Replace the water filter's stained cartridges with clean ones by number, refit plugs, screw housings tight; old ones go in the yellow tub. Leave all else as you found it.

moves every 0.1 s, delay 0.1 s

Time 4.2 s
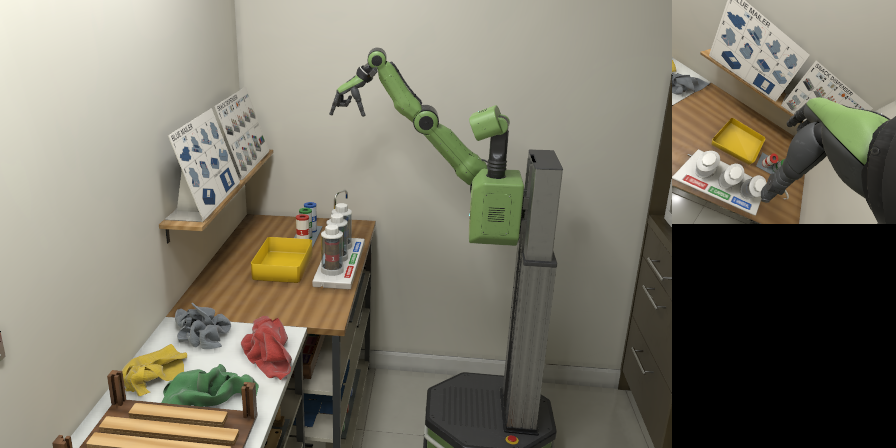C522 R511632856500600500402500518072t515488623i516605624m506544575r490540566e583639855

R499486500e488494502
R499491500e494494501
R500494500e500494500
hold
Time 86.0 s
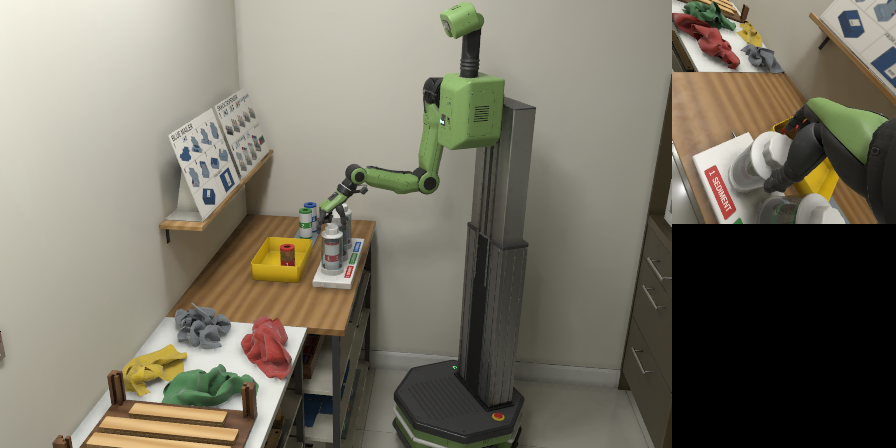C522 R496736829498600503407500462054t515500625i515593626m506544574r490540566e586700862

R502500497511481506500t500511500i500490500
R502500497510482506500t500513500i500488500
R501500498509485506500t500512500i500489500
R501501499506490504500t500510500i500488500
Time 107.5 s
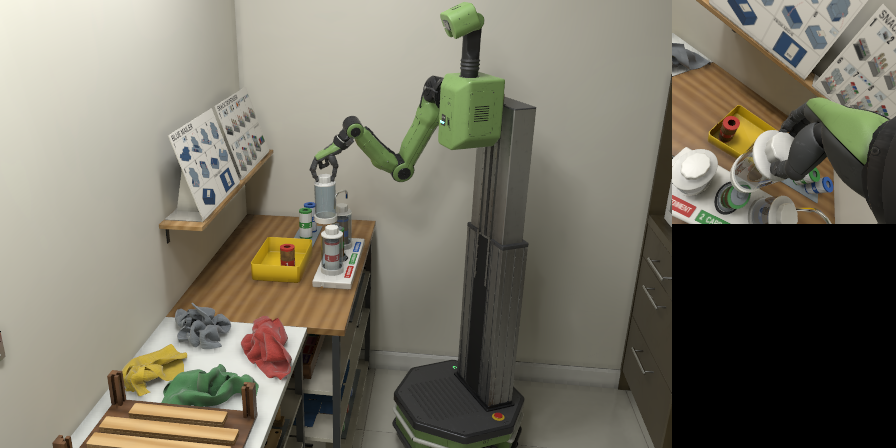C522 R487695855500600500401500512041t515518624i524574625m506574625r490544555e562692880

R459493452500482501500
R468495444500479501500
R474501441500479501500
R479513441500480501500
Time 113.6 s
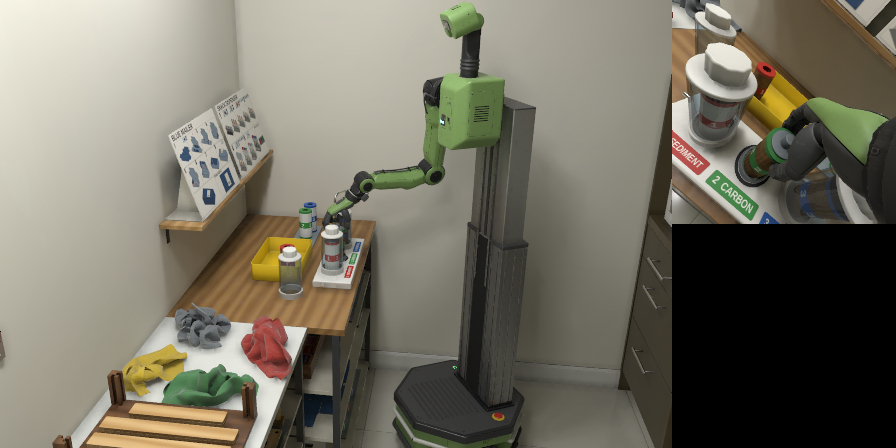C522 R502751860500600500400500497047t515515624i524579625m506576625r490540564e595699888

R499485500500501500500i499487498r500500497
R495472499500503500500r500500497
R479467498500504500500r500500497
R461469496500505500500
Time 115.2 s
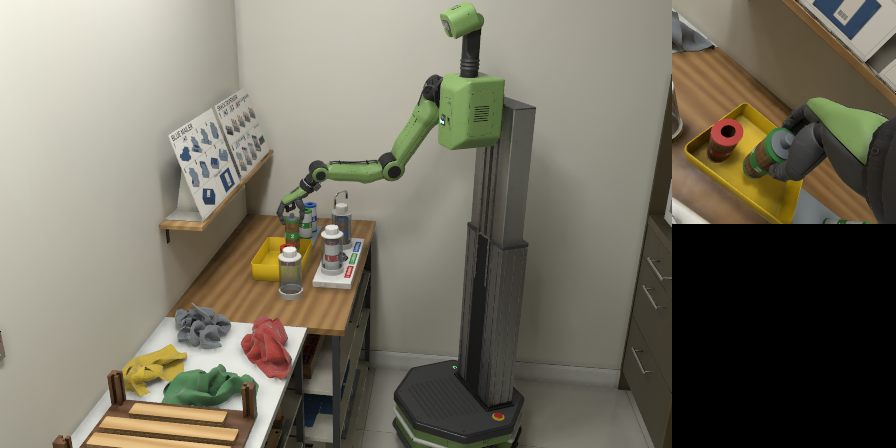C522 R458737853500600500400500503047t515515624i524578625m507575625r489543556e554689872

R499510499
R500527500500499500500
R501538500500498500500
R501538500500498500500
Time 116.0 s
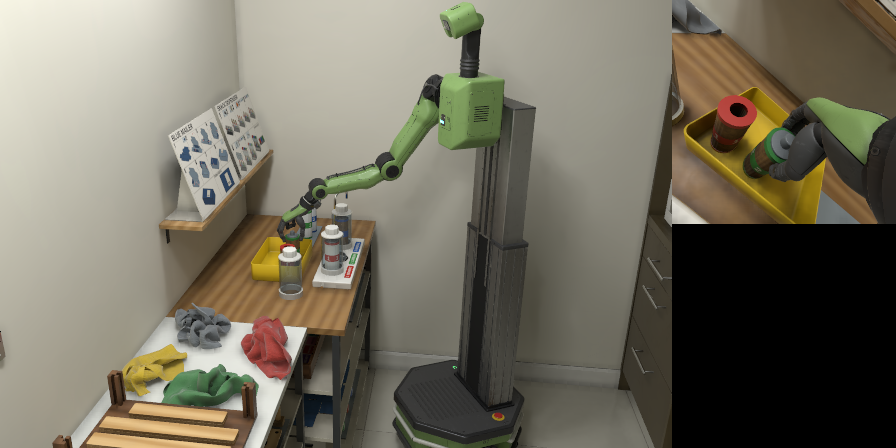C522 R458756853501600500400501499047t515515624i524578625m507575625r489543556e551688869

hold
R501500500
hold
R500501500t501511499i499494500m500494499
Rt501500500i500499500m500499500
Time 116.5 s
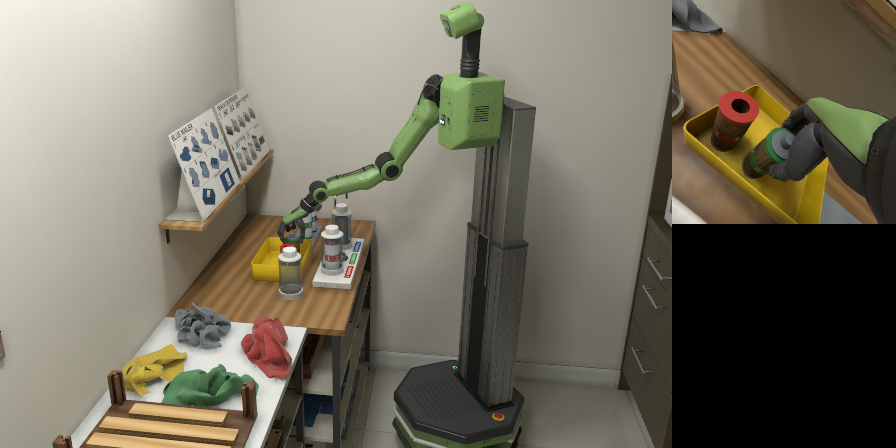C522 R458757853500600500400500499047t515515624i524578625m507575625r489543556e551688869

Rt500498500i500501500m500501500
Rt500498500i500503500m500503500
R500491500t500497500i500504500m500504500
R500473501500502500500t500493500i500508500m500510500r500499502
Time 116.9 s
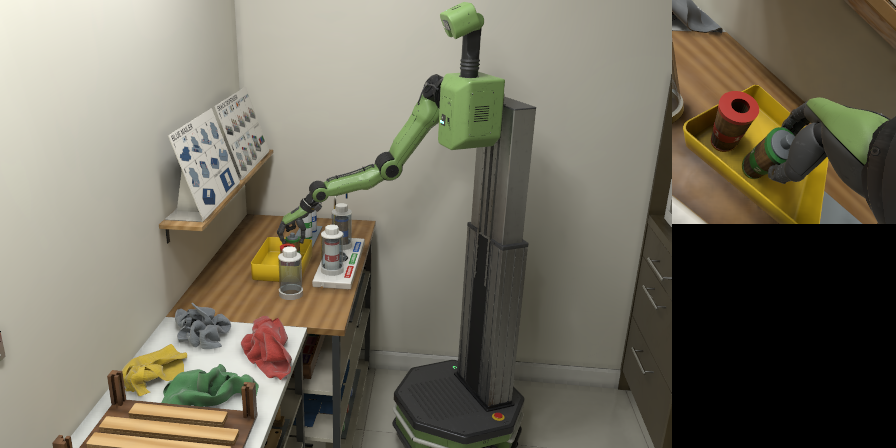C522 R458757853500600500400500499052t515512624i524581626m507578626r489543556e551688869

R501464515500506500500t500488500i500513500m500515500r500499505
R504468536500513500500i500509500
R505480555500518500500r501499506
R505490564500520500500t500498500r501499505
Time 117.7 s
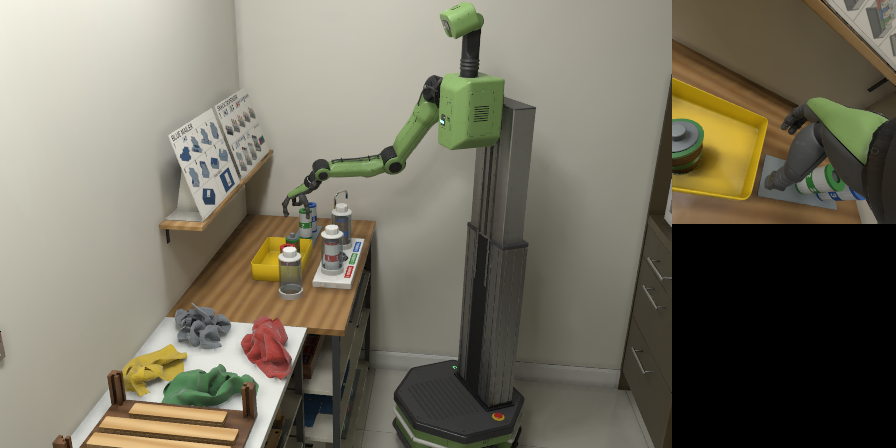C522 R462743889500600500409500542078t515500625i524592626m507593626r490540565e557688890

R510499567500525500500
R512500566500526500500
R511504560500524500500
R509509549500518500500
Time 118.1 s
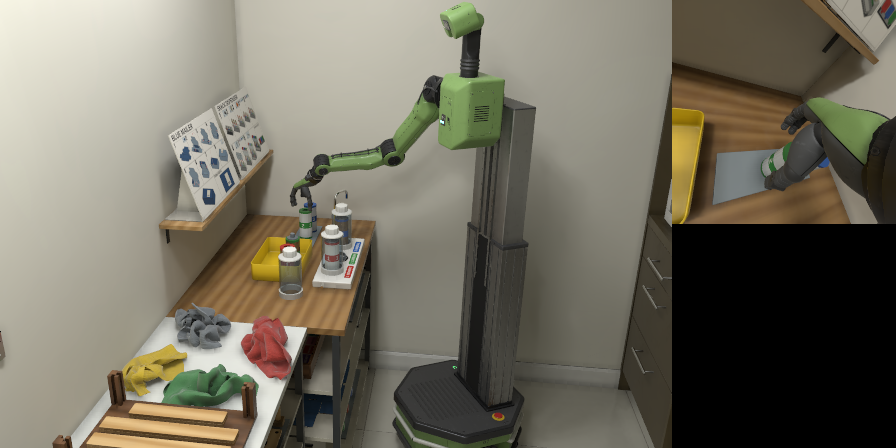C522 R466743916500600500430500571078t515500625i524592626m507593626r490540566e557683902

R506509532501510500500
R504505516501504500500
hold
hold
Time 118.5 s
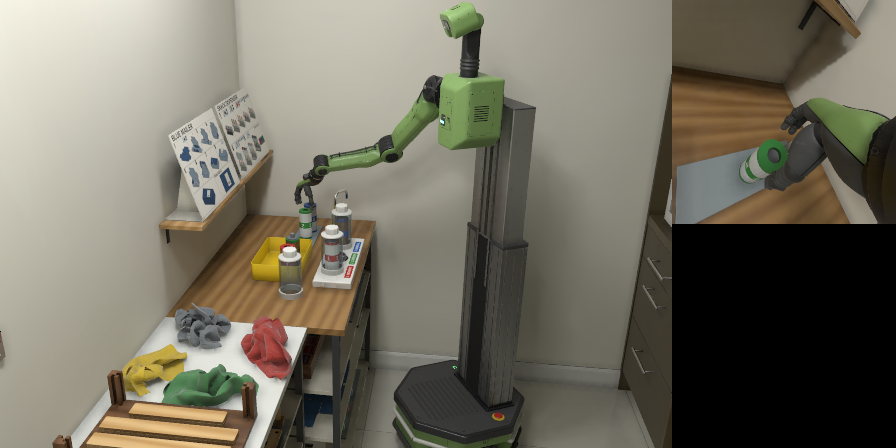C522 R468747928500600500440500580078t515500625i524592626m507593626r490540566e556680905

hold
hold
hold
R499506500500498500500t500504500i500496500m500495500
R499512499500496500500
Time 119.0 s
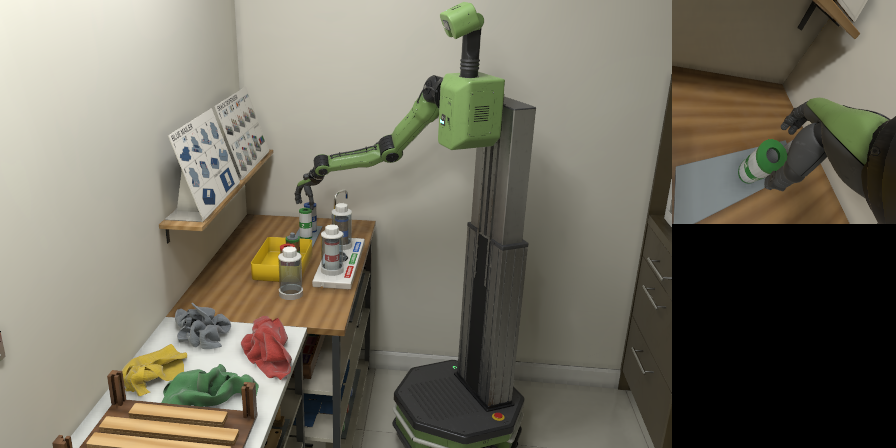C522 R468746928500600500440500580078t515500625i524592626m507593626r490540566e556680906

R500518499500494500500t500504500i500496500
R500519499500493500500t500504500i500496500m500495500
R500517499500494500500t500504500i500496500m500495500
R500511499500496500500t500504500i500496500m500495500
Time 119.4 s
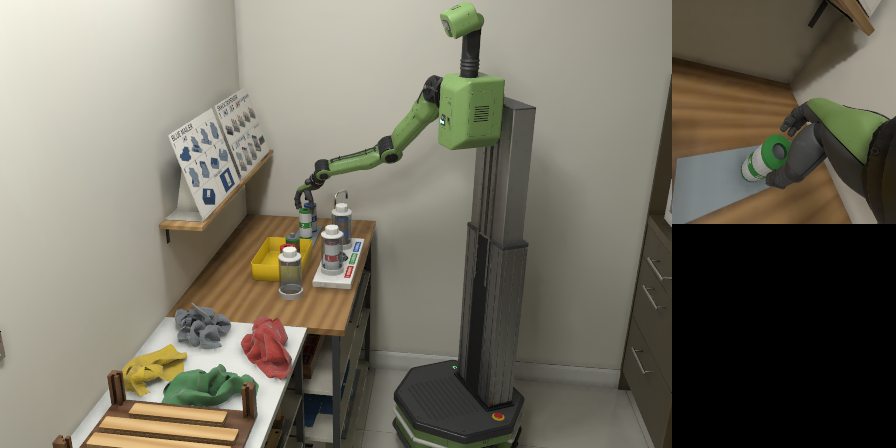C522 R468753928500600500434500575068t515505625i524588626m507588626r490540566e555681904

R500506500500498500500t500504500i500496500m500495500
Rt500504500i500496500m500495500
Rt500504500i500496500m500495500
Rt500504500i500495500m500494500
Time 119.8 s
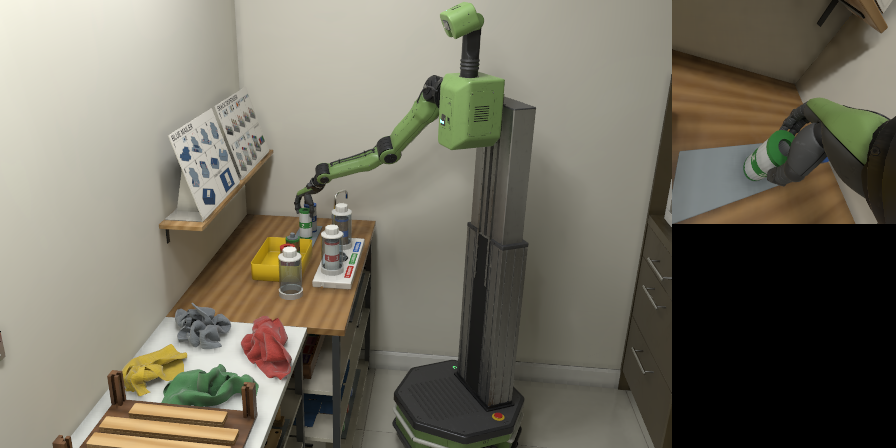C522 R468756928500600500431500573058t515509625i524583626m507581626r490540566e554681902

Rt500504500i500495500m500494500
Rt500499500i500495500m500498500
Ri500494500m500500499
Rt500504500i500498500m500497499
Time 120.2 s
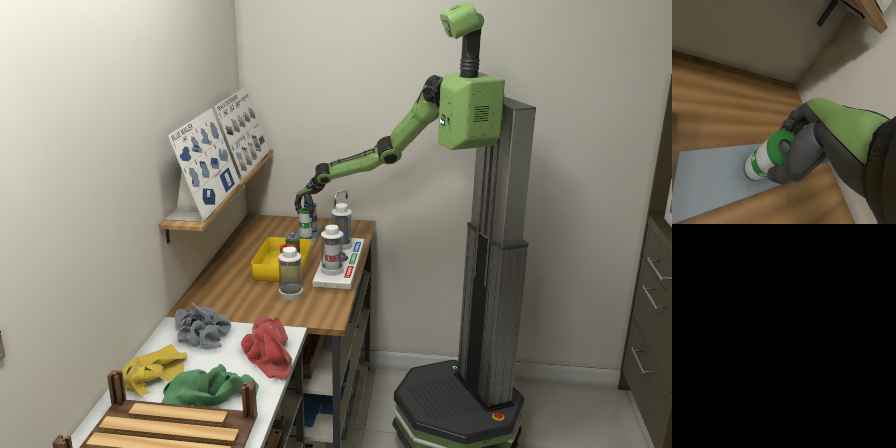C522 R468756927500600500431500573052t515510625i524577626m507577626r490540566e554681902

Rt500514499i499496499m500493498r500500499
Rt501523497i499493498m499490497r500500497
R501497499t501524496i499490498m499489497
R501485496500504500500t501524496i499489498m499488497r500500497
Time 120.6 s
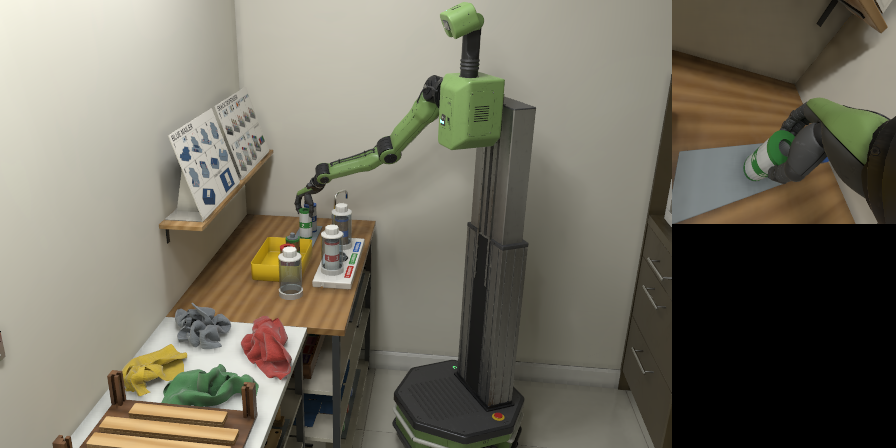C522 R468756927500600500431500573049t515512625i524576625m506576625r490540564e554681902

R502471491500506500500t501523496r500500497
R506462477m500487497
R511460462500499500500r500500497
R514465450500492500500
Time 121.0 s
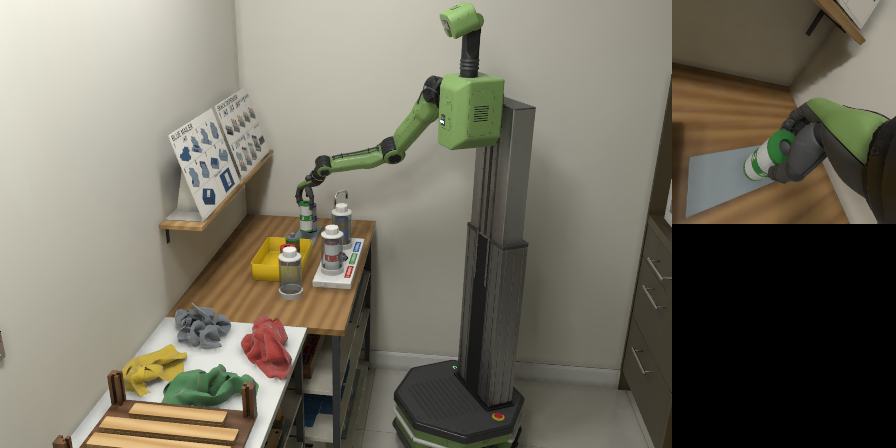C522 R470744921500600500435500576048t516513624i524576625m506576625r490540560e558682905

R515473444500486499500r500501497
R515484440500480499500
R516491438500476499500
R519497437500474500500r500501499
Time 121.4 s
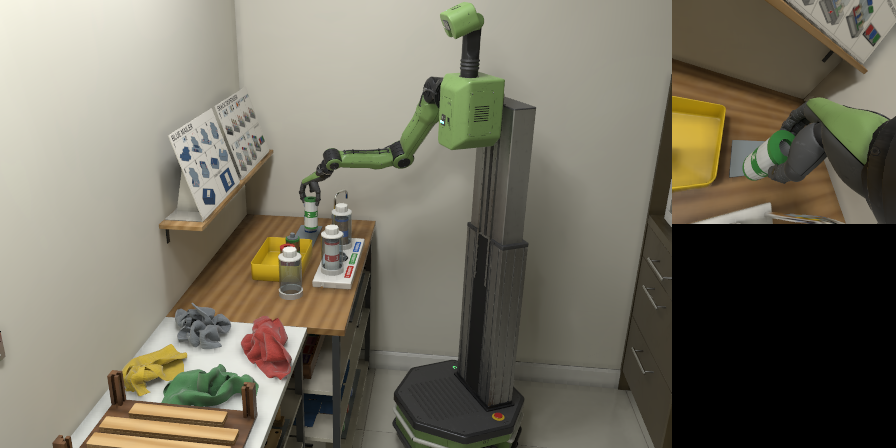C522 R476734899500600500420500560048t516513624i524576625m506576625r490541557e567687905

R523500439500473500500
R530502442500474500500
R535504445499476500500r500501499
R539507450499478500500
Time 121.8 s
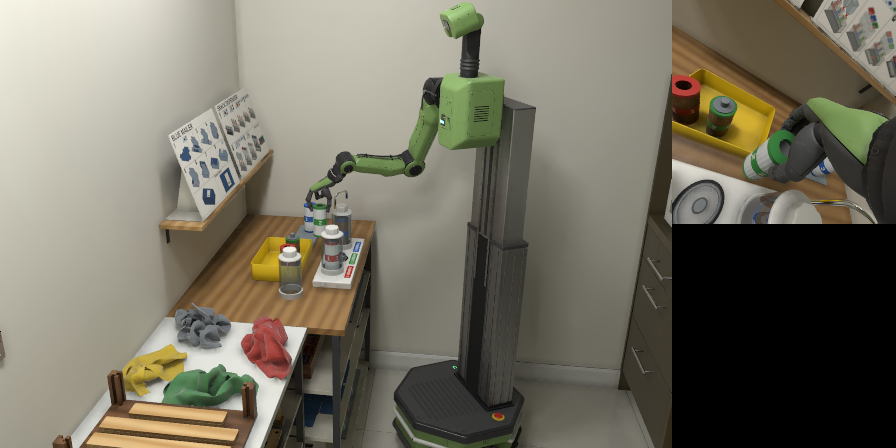C522 R486734876500600501404500527048t516513624i524576625m506576625r490542557e577693897

R539512455499479500500
R529518468500484500500
R518522480500490499500
R508517490500495499500
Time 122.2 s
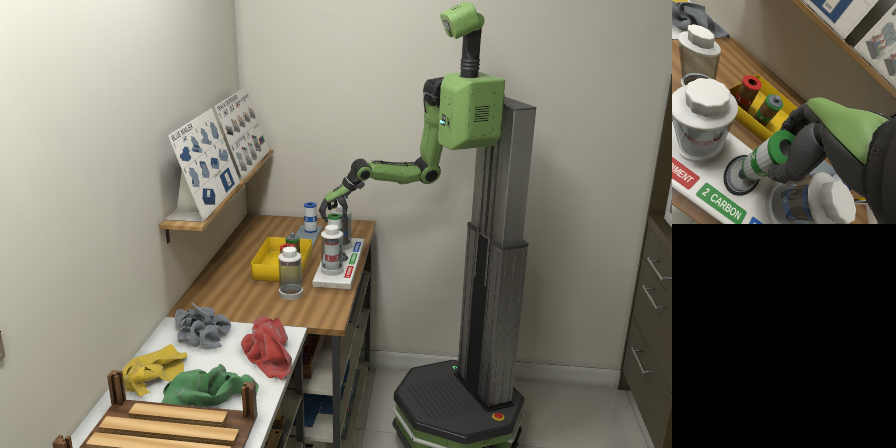C522 R500739860499600500400499501048t516513624i524576625m506576625r490543556e591698890

R502508496
R500502499
hold
hold
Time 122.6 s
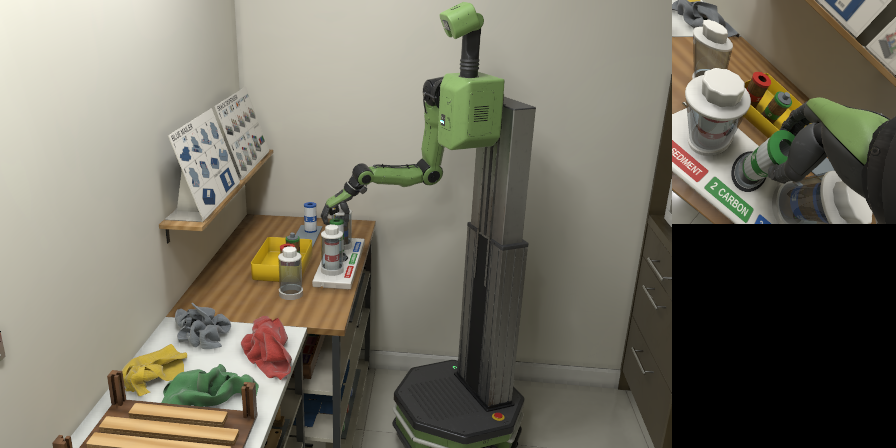C522 R501743859500600500400500498048t516513624i524576625m506576625r490543556e593699888

hold
R500503500
R501506501
R501511501500499500500t500523496
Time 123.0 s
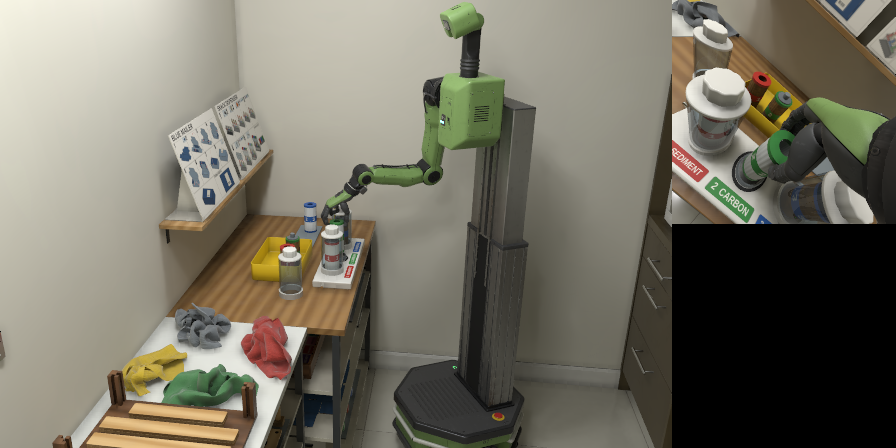C522 R501743859500600500400500498048t516513624i524576625m506576625r490543556e593699888

R501513501
R501514500500499500500
R500512500
R500509500
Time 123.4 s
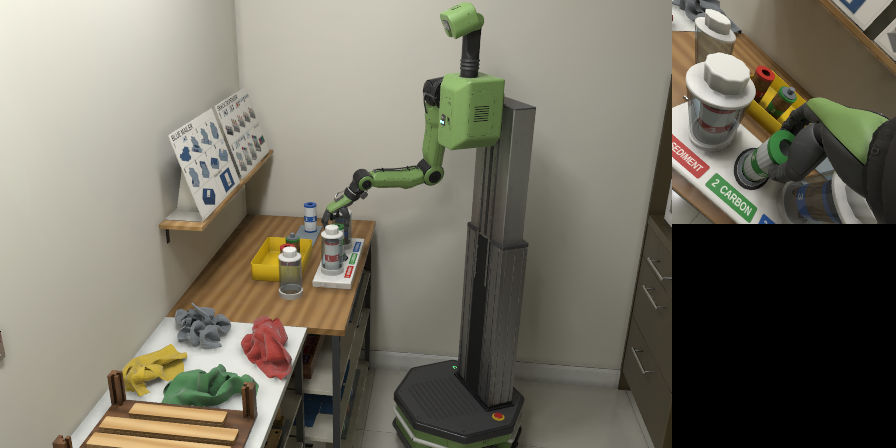C522 R501749859500600500400500497048t515513624i524576625m506576625r490543556e594699887

R500505500
hold
hold
R500501500t500517498i499492499m500490498
Rt500506500i500497500m500497500
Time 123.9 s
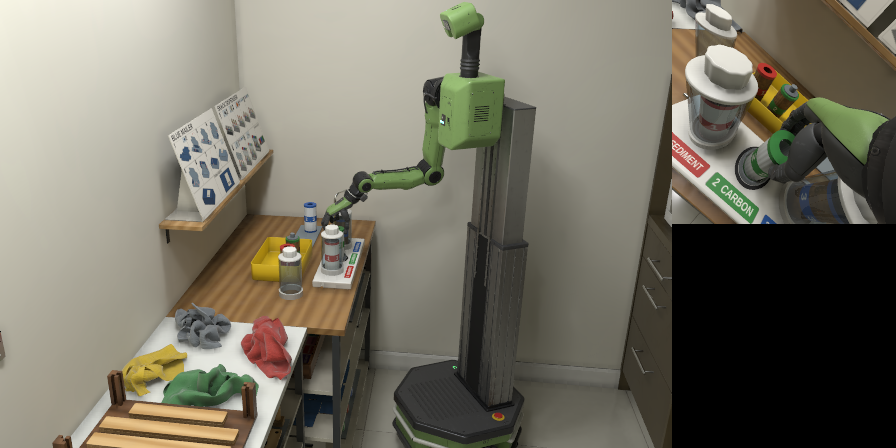C522 R501751859500600500400500497048t515513624i524576625m506576625r490543556e594699887

Rt500499500i500501500m500501500
R500498500t500498500i500502500m500502500
R500484500500501500500t500497500i500504500m500503500
R495470499500502500500t500496500i500504500m500504500
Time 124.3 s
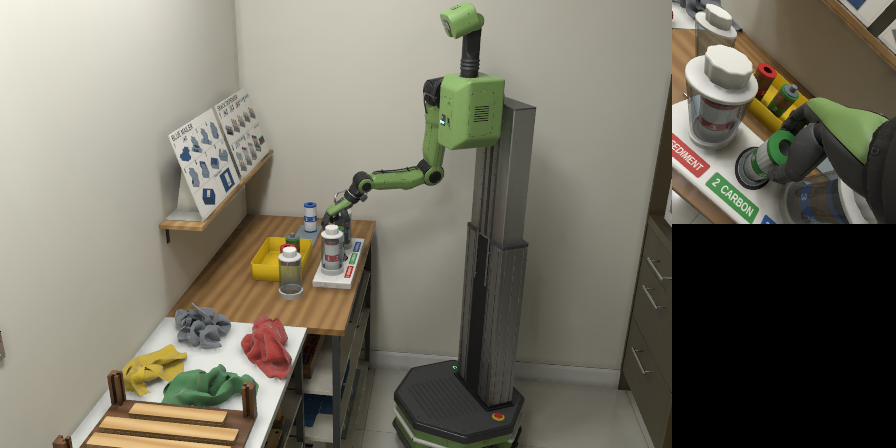C522 R501750859500600500400500497052t515510625i524577625m506577626r490543556e594699887

R478468497500504500500t500493500i500509500m500510500r500498504
R459476495500504500500t500495500i500508500r500497506
R445487493500503500500t500499500r500497507
R440497491500502500500r500499506
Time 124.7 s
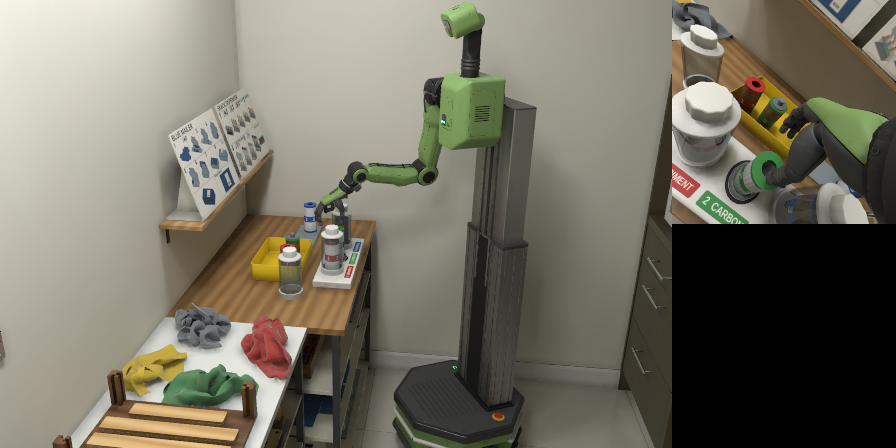C522 R493739858500600500400500501067t515504625i524586625m506586626r490541559e585698885

R439503490
R442506490500499500500r500501503
R453509492
R465512494500499501500
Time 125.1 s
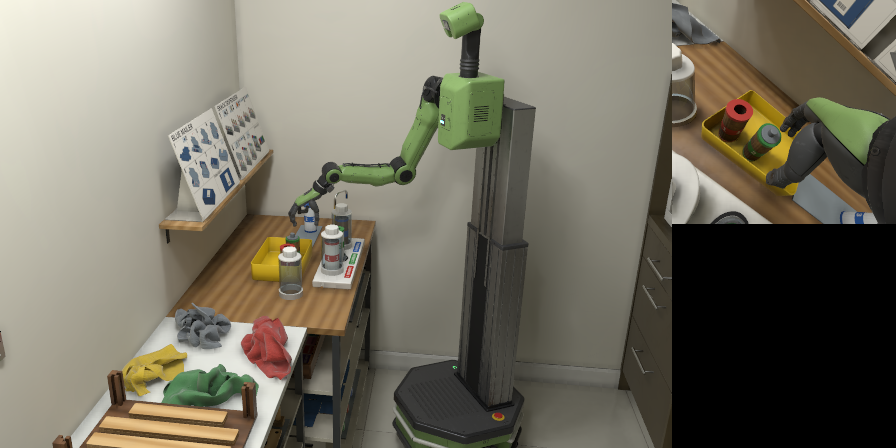C522 R468740854501600500400501503067t515505625i524587625m506588626r490540565e563694876

R480509498
R492504500
hold
hold
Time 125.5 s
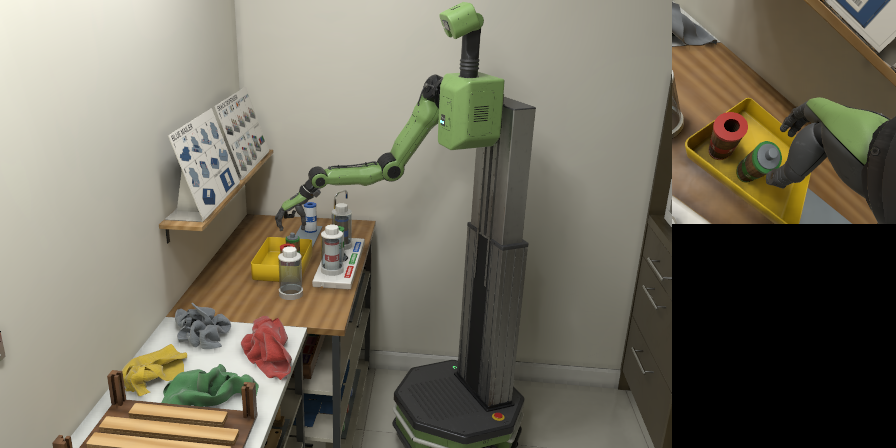C522 R458743853500600500400500502067t515505625i524587625m506588626r490540566e553689871

hold
hold
R500504498500499500500t500503500i500496500m500496500
R500508497t500511500i500488500m500488500
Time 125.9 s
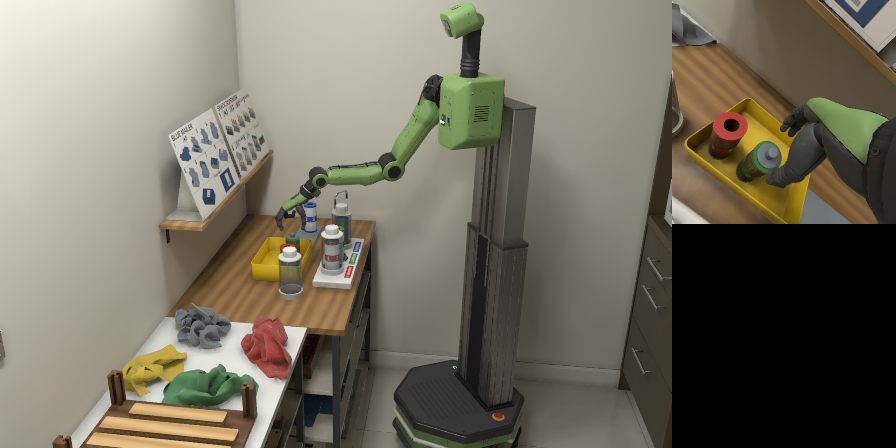C522 R458743853500600500400500502067t515505625i524587625m506588626r490540566e554689871

R500511497500499500500t500511500m500488500
R500511499500499500500t500510500i500488500m500488500
R500510499t500510500i500488500m500487500
R500507499500499500500t500510500i500488500m500487500
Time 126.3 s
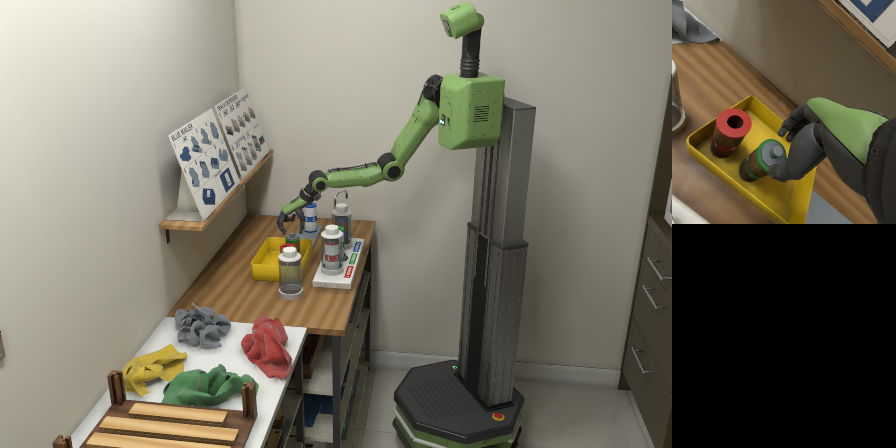C522 R458747852500600500400500500044t515516625i524575625m506575626r490540566e553689870

R500504500t500510500i500489500m500492500
R500501500t500511500i499494500m500494500
Rt500503499i499498499m500497499
Rt500506498i499495499m500494498r500500498
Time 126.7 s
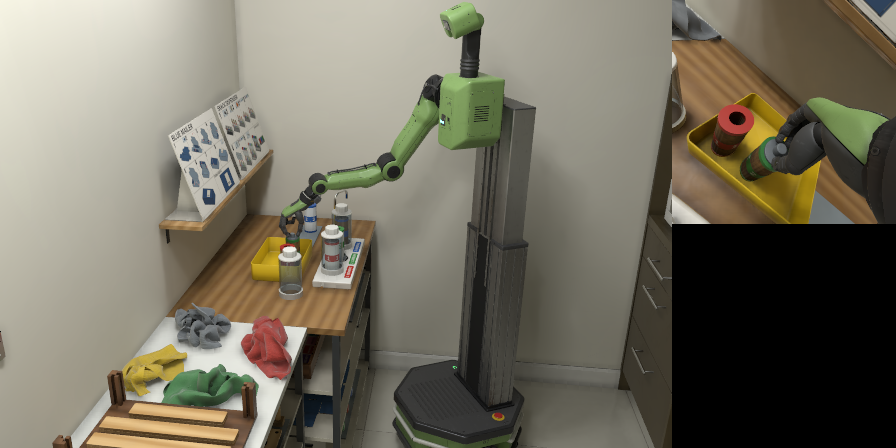C522 R458749852500600500400500499020t515528625i524562626m506563626r490540566e553689870

Rt500501500i500499500m500499500r500499500
Rt500505499i500498499m500498499r500500499
Rt500508498i500497499m500498499r500500498
R500499500t500504499i500498499m500499499r500500497
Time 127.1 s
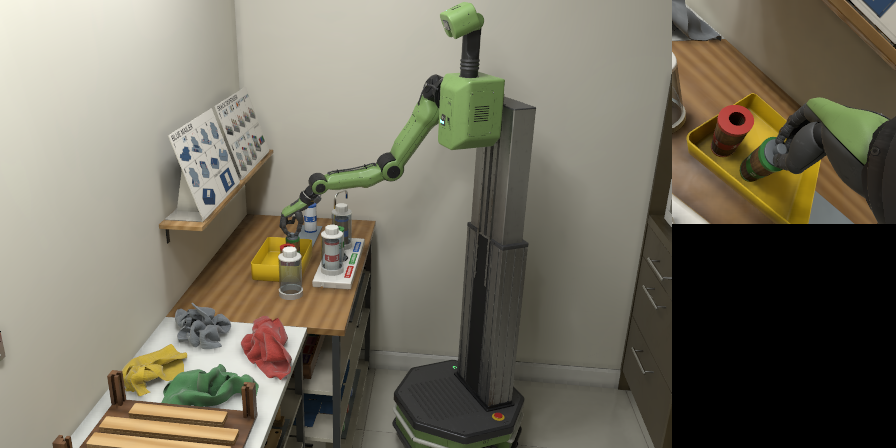C522 R458749852500600500400500499014t515531624i523560625m506559625r490540565e553689870

R500498500m500499500r500500497
Rt501503500i499497500r500500497
Rt501505499i499496499m500498499r500500497
Rt501506499r500500497
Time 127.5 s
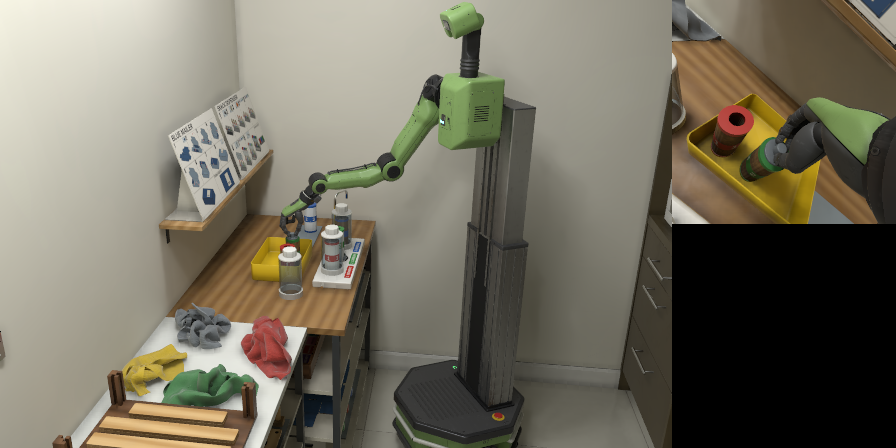C522 R458749852500600500400500499012t515532624i524560625m506559625r490540562e553689870

Rm500497499r500501498
Rm500498500r500501498
Rt501505499r500501499
Rr500501500
R500499500t501506498i499496499r500501499
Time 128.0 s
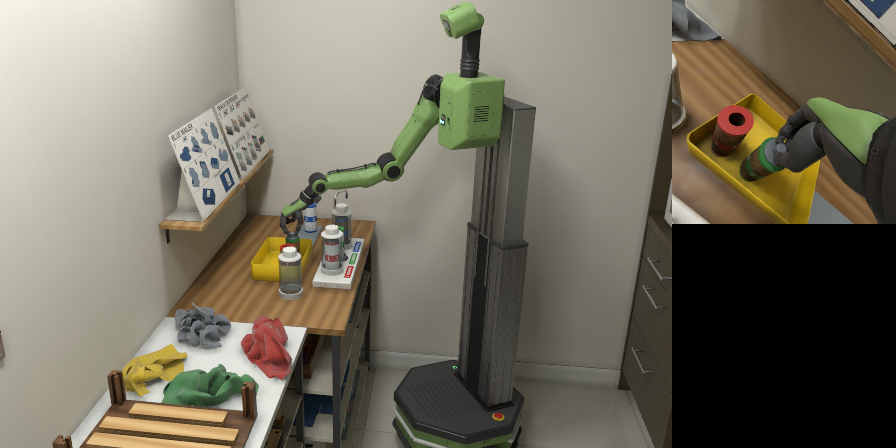C522 R458749852500600500400500499011t515533624i523560625m506558625r490541558e553689870

Rt501507498i499495499m500497499
Rr500501499
Rt501507498
hold
R501498500
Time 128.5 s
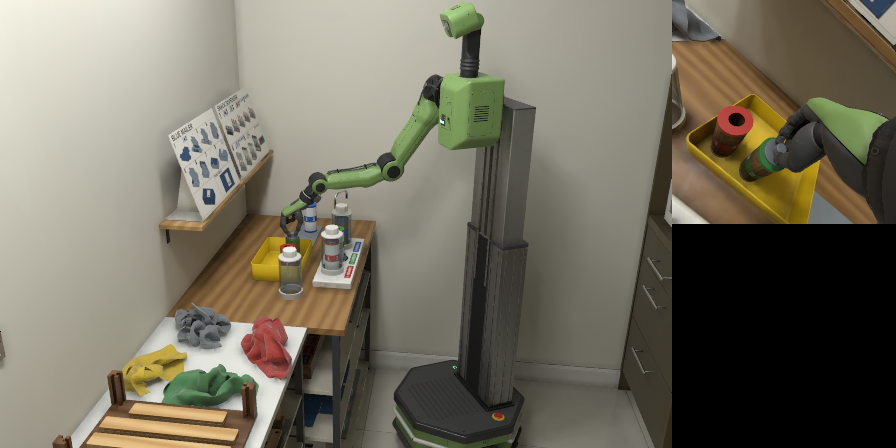C522 R458749852500600500400500500011t515533624i523559625m506558625r490543557e553689870

R501493500
R502486500500501500500
R507477500
R516471501500502500500
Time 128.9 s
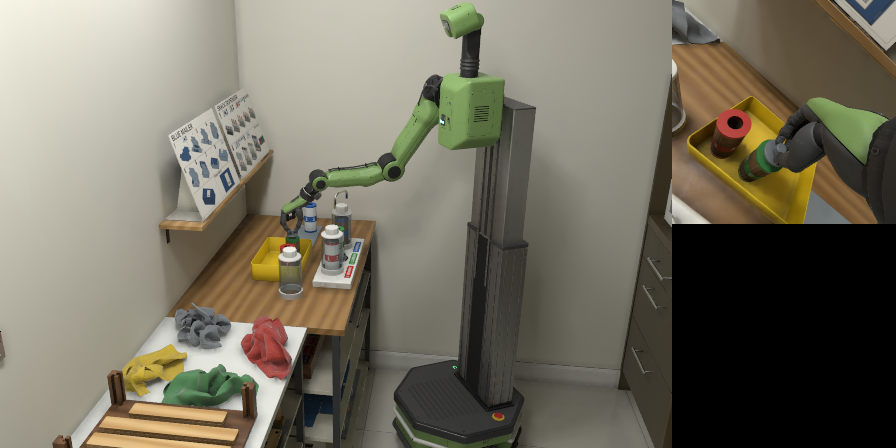C522 R459745852500600500400500500010t515533624i523559625m506558625r490543557e554689871

R533471504
R549475507t501508498i499494498r500500499
R559480509500501500500t501510497m500496498
R561485510t501511497i499493498
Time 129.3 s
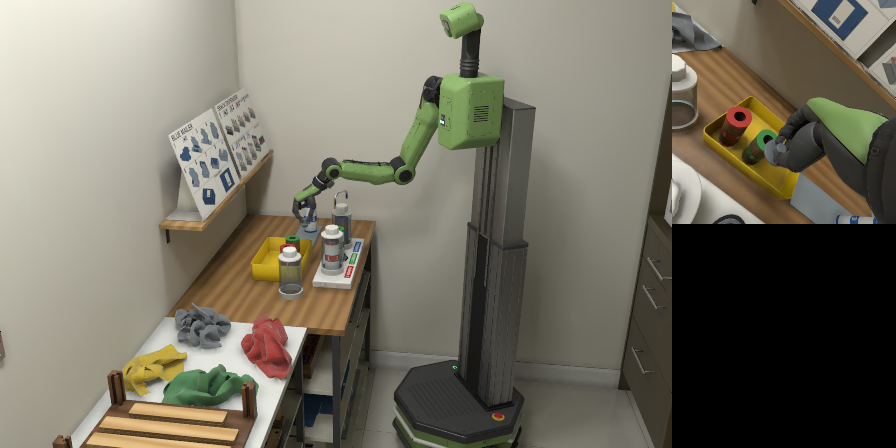C522 R473733854499600500400499502010t515533624i523559625m506558625r490543557e565694876

R560496510500500499500
R556506509500499499500
R541516507500498499500
R525520504500498499500
